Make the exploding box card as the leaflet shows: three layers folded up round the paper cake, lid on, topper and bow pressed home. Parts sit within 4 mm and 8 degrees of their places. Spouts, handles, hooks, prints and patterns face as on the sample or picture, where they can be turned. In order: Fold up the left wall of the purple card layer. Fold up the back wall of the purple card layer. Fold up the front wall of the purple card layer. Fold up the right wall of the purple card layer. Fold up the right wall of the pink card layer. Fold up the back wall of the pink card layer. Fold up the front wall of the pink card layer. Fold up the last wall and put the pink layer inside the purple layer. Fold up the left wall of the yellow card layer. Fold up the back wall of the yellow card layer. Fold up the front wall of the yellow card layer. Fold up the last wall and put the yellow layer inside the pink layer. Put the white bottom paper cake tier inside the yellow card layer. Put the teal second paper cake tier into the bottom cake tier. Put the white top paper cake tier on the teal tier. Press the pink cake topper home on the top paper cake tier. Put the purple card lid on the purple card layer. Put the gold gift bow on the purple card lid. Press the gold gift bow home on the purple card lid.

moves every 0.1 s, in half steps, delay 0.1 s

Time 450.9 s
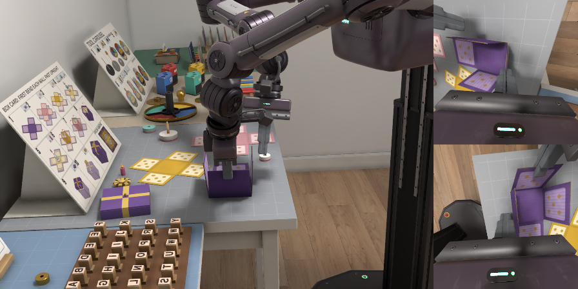C522 R521620541487595472401488507000e498542627 L500623517501596528497528404000e559519468

R482500605499498496500 L502494527461500501500e459470571
R456502591502498490500 L502496525461502501500
R435504569503496486500 L501498521465500502512
R426504553503496486500 L502500511479500501500
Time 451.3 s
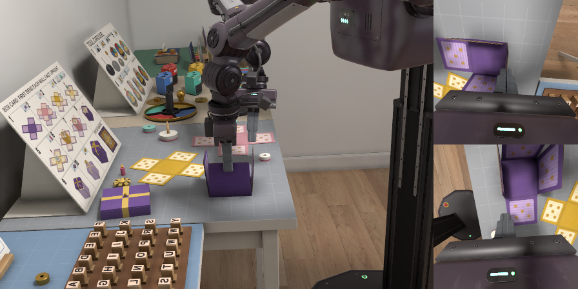C522 R511621561494596472400495505000e506540652 L500623523500600499497499400000e550513484

R433504540503496488500
R463500520 L503498497
R491498504 L503498497500500500500
R502498500
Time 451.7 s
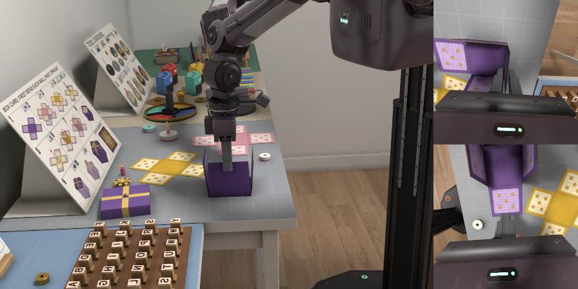C522 R502622567500596473400501503000e509538657 L500623523500600496497496400012e550513486

hold
hold
hold
hold
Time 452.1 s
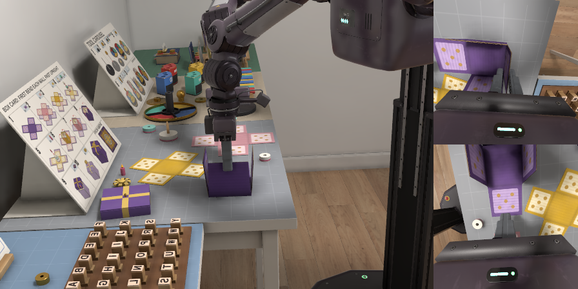C522 R502622567500596473400500503000e509538658 L500623523500600496496496400012e549513486

hold
R502498499
L504500499
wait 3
L504484499
L506470499502494500517
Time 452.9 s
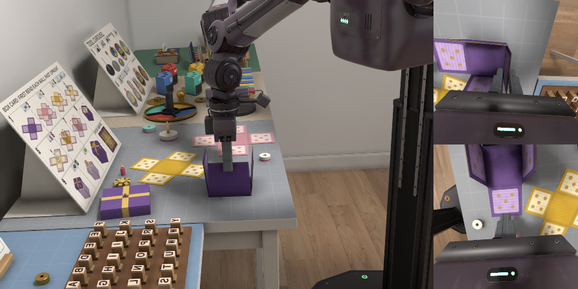C522 R502622567499596473400500503000e509538657 L500623523500600496496496400012e550512485

L516464504507470497500
L527466508516440493500
L535480510523418491500
L539494511525408491500
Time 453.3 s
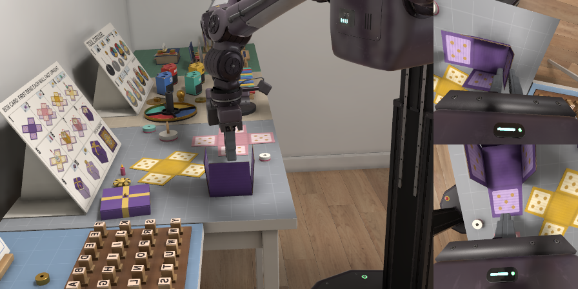C522 R502621567499596473400500503000e509538657 L504615525503600505528504404015e554514476

L540500511525404489500e539544431
L538498513525402489500e546540433
L536498514525402489500
L534502514525406491500
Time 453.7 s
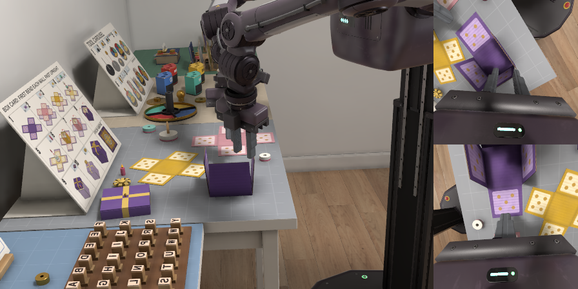C522 R502622567500596473400500503000e509538658 L512615527499597525585514449029e565523460

L523520516518428494500
R502500500502500500500 L512536517512456494471
R501506504504500499500 L505534515507480497500
R500512508508500500500 L500524510502494500500
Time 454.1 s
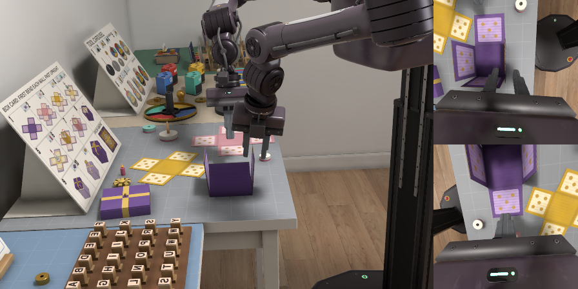C522 R502622567499596474400500503000e509538657 L516620531490593534599513495029e570532455

R503518513515502499500 L503512505501500506500
R505524515516502500500 L510504500499500512500
R506528518520500501500 L517502498499500520500
R506532520523500499500 L519504498502502527500
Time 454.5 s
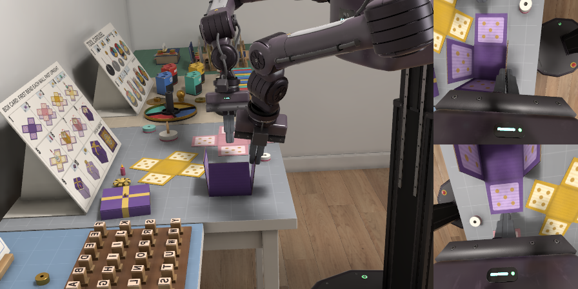C522 R502627570500599484400501504000e505540651 L516623532483592534598519496001e574534452

R504536517521500499500e480506454 L519504498501502529500e543510473
R503540513518502500500e480498454 L519502498500500527500
R502536511514502501500 L512494501
R501530506510500500500 L506484501501500504500
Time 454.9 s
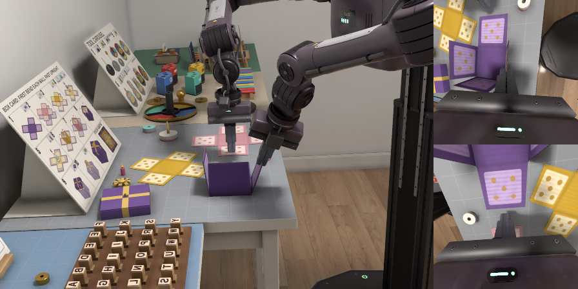C522 R503635573500600499400500504000e502541642 L520624531466587535592538496000e582536448

R501524502 L500478502
R502518499 L502480500
R502508490 L502488500
R502498482
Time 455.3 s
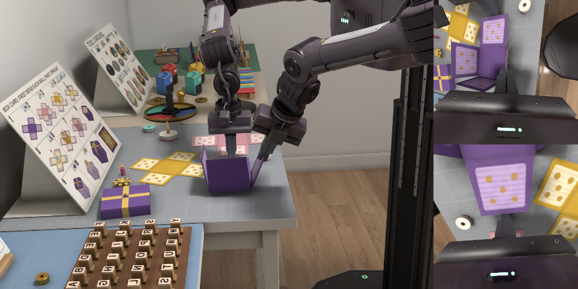C522 R502640574501600502400501504000e501543639 L520620532465587536592539496000e583535447

R500482482
R502466484e491474484
R503462486e491464486 L501502506
R503466486e493470486 L500506508
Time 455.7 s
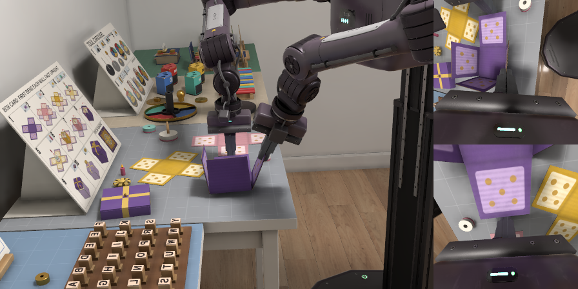C522 R502636571500600503400500504000e500539637 L520620530465587534592538496000e582535447

R504468482e493476484 L500510508
R503468480e493472478 L501510506
R501468478494500501500e496474489 L501510506
R502470474488500499500 L501510504
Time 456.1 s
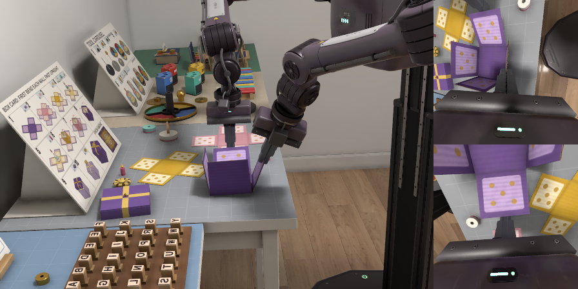C522 R502629567500600502400500504000e498533634 L520623531465587535592538496000e582536448

R503476468480500499500 L501506502
R501482461471500501500
R499488452467500503500
R499492444465500502500
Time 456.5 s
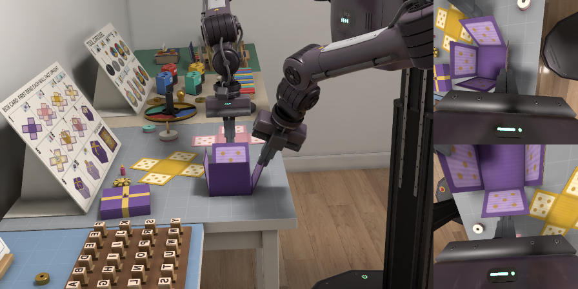C522 R502625559500599484400500504000e501533641 L520624531465587536592539496000e582537447

R500504445463500502500
R500516449463500502500
R498526454463500502500
R499532459465500502500
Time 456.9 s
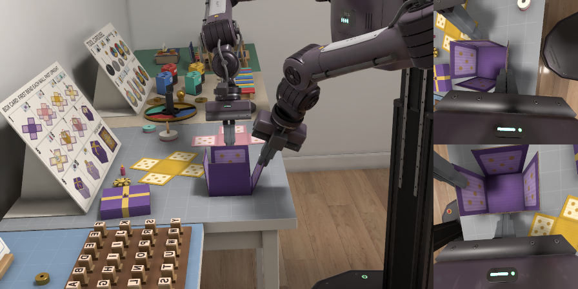C522 R501627547499591458400501504000e504540648 L520624531465587536592539496000e582537447

R500530465473500502500
R499528469481500502500
R502526474
R503524480
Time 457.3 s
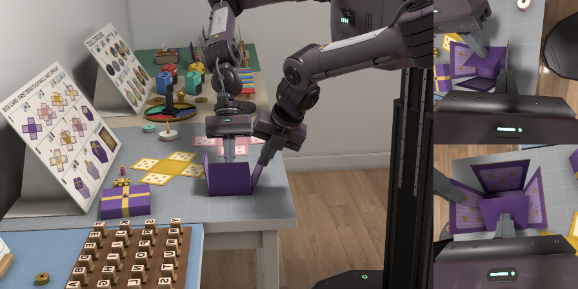C522 R501633540498582443400500504000e505546648 L520624532465587536592539496000e582537447

R504520484
R503518488
R503510495
hold
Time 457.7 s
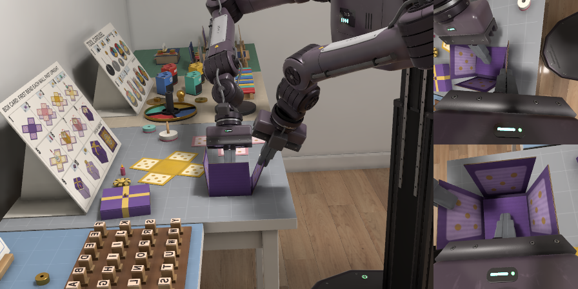C522 R501637537498582442400500504000e505548645 L520624531465587535592539496000e582537447

R502498509
R503488515
R502476519
R503470521
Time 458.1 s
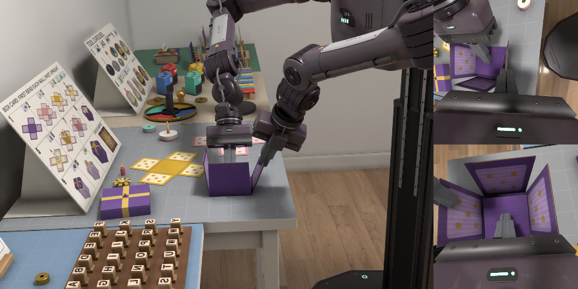C522 R501636539498582443400500504000e505547648 L520624532465587536592539496000e582537447

R503468530504500499500
R504468536508500500500
R503468542512500501500
R503472548516500500500
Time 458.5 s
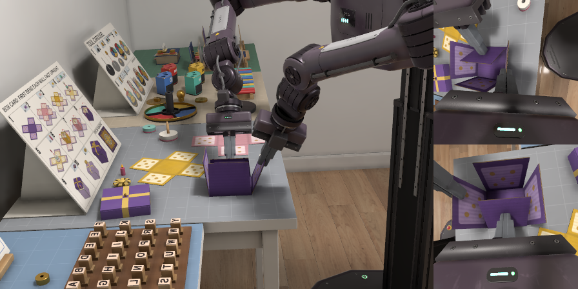C522 R501629546498584446400500504000e507542654 L520624532465587536592539496000e582537447

R503472550521500499500
R502476546521500499500
R502484527515500499500
hold
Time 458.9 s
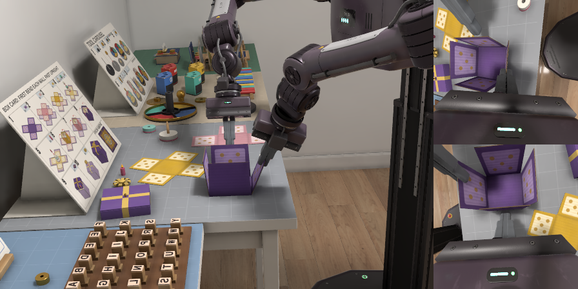C522 R501623556498591458400500504000e508538656 L520624532465587536592539496000e582537447

R502500500
hold
hold
hold
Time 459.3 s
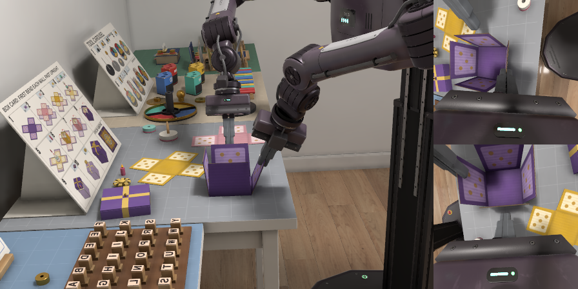C522 R502623556499591459400500504000e508538655 L520624532465587536592539496000e582537447

hold
hold
L501498502
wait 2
L502500499
L502500499500500500512
hold
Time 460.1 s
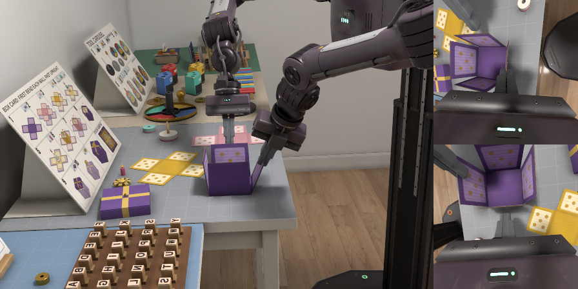C522 R502623556499591459400500504000e508538655 L520624532465587536592539496000e582537448

hold
hold
hold
hold
R499498504502496500500 L504494499
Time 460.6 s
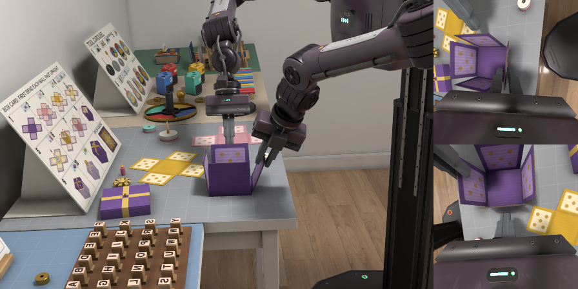C522 R502623556499591459400500504000e508538655 L520624532465587536592539496012e582537448

R492498508505488503500 L507484496
R478500517513476505500e486484480 L508472492500494498540
R462502530523462507500e478474464 L506462491506486493540
R453500536528454511500 L494462499511474488540
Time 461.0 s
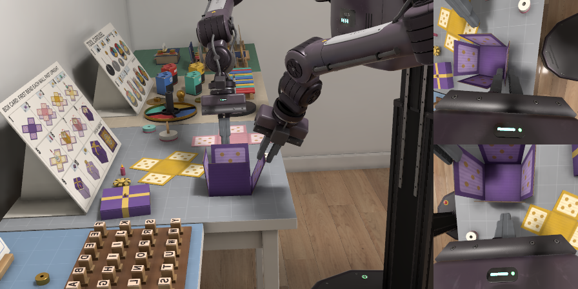C522 R496624560502595469401497486000e505535652 L521619530465587535593536502012e584535446

R450500540532450512500 L478474513515462481540
R447502541532450512500 L466482523518454477540e458496523
R445500541530450511500 L464486524518450475535
R457498537527458508500 L466486523518452475500
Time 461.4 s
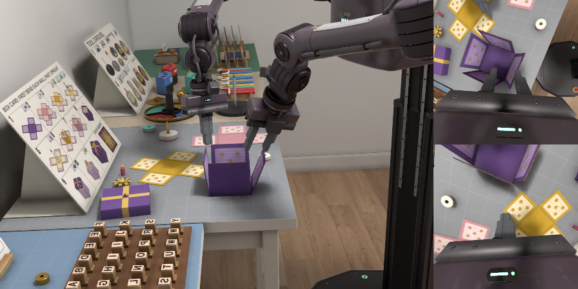C522 R484624569501600492414497449000e501529641 L514614534468588535591519536049e577534450

R472498524519470506500 L468486523518454477500
R485498513509482504500 L475488519514462483500
L485492513509474488500
L492494506506484493500
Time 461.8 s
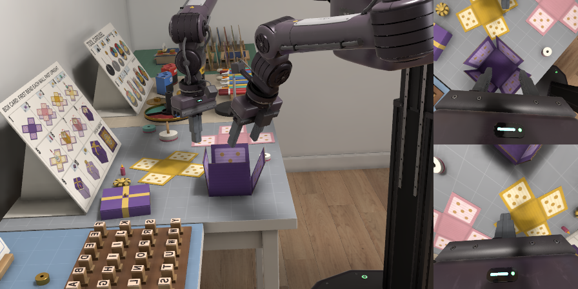C522 R480624573499600501423500436000e499528638 L508612538470589536579502561055e572536454

hold
hold
hold
L502500500
R502498500
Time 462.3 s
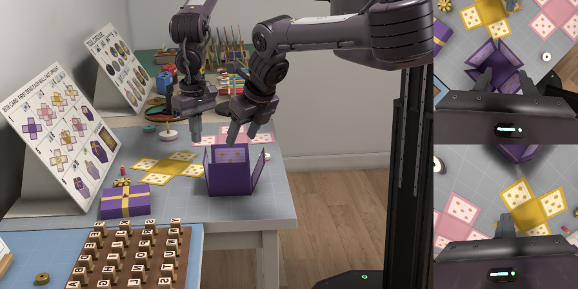C522 R480624572499600501423500437000e499528637 L508612538470588536577500564055e571536454

B500500494
B501501482
B502502469
B503503458
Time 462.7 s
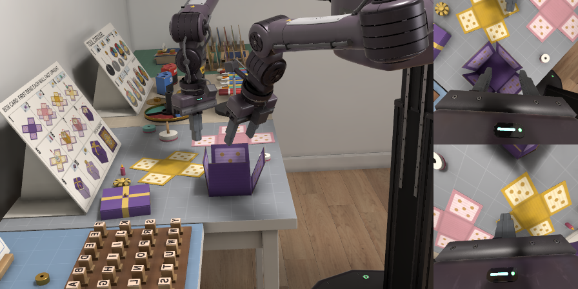C522 R480624578499600501420500441000e503528642 L506612543472588538580500560055e565536456

B504504449
B505505440
B505505433
B505505428
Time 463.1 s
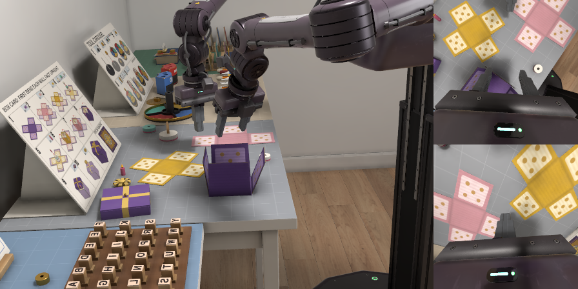C522 R482624599499600502410500456000e516528658 L501612560479588542590500544055e544536463

B506505425
B506505424
B506505426
B505505429
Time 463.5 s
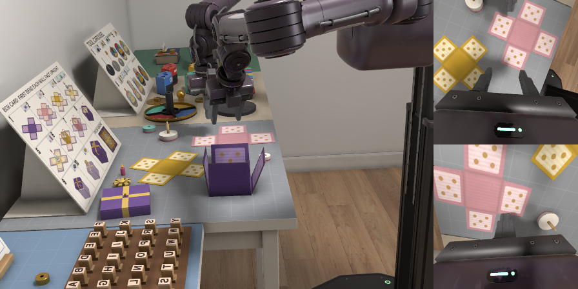C522 R490624625500600502403500478000e536528675 L500612582489588546597500523055e519536478

B505505435
L503498497500500500500 B504504442
B503504451
R501498497502500499500 B503503461
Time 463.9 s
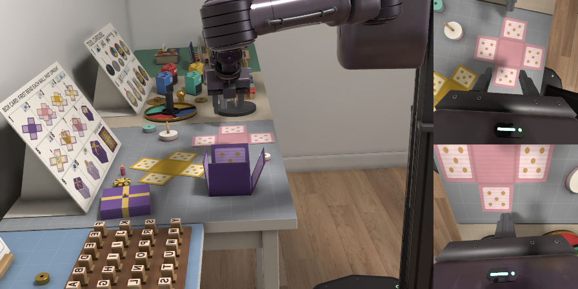C522 R500624643500600501400500496000e555528684 L502612599498589547600500505055e503536494

B502502473
B501501485
hold
hold
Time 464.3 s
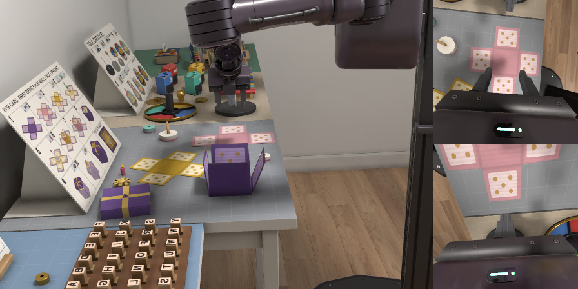C522 R504624648500600502400500501000e561528685 L504612604500589547600500499055e498536499

hold
hold
hold
R502498499500502500500 L502520499
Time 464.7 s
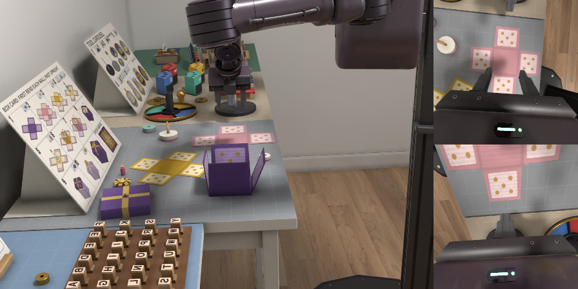C522 R504624648500600502400500501000e560528685 L504612604500588547600500499055e499536499

R503498501 L501542497500502500500
L503550496
L501546497
L501528497
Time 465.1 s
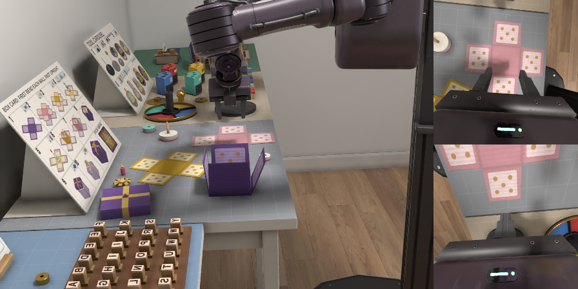C522 R504624648500600502400500502000e561528685 L504622604501589546600500498055e499541499

L502508499
hold
hold
R504512498 L501510502
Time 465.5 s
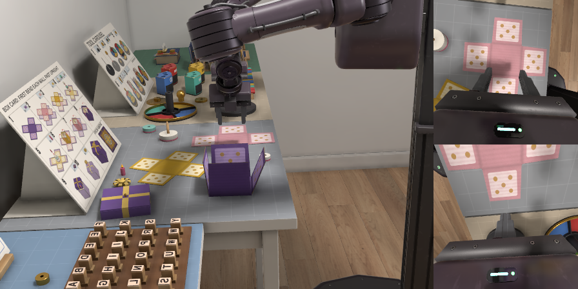C522 R504624648500600502400500502000e561528685 L504623604501588547600500498055e499542500

R504528498 L501526506
R504550498 L503550514
R501564497 L504564521e501530533
R503560496 L501558515
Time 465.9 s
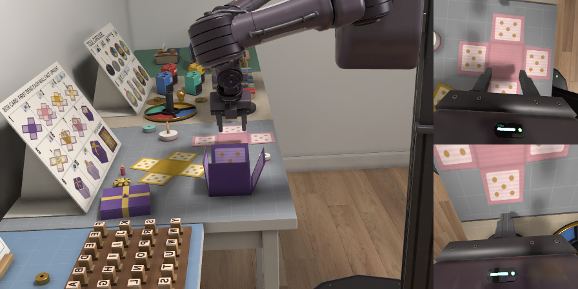C522 R505634648501600502400501502000e559533684 L504633607501589546600500498055e499547504

R503542496 L501540506
R502522495 L504524500
R502508495 L503512496
R502504495
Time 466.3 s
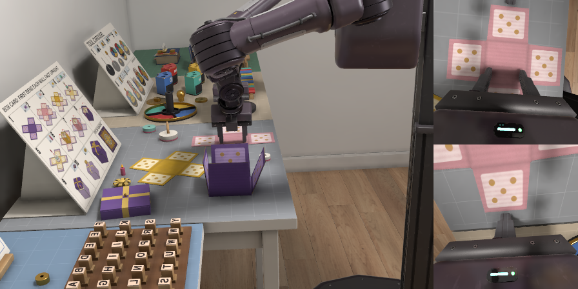C522 R505640648500600502400500502000e558536683 L504639609501588547600500498055e500550506

hold
hold
R501502488
R501502484 L502506499
R501500479
